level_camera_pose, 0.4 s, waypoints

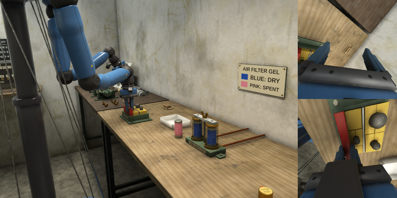R -134 375 1350, 0 100 0, 91 0 41, 19. L -161 229 1602, 44 85 28, 54 -51 67, 94. Base. Camera 451, -1 23 97, 100 5 0
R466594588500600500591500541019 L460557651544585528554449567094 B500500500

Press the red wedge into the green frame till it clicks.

R467593588500600500591500541034 L460557650
